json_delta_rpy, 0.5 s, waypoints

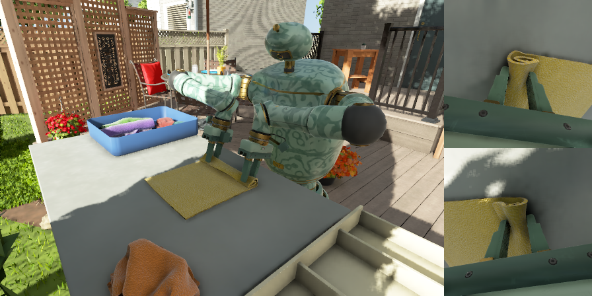R 461 -78 820, 30 0 -96, -95 -9 -29, 27. L 455 110 820, 30 1 -95, 95 3 30, 28. Base. Camera 975 620 1232, -58 -72 -39, -78 62 1

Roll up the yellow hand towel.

{"right": {"position": {"x": 4.7, "y": -1.2, "z": 0.6}, "rotation": {"roll": 0.0, "pitch": -1.6, "yaw": 0.0}, "grip": 0.16}, "left": {"position": {"x": 4.6, "y": -0.4, "z": 0.3}, "rotation": {"roll": 0.1, "pitch": -1.6, "yaw": 0.0}, "grip": 0.15}, "base": {"forward": 0.0, "left": -0.1, "turn_left": 0.0}}
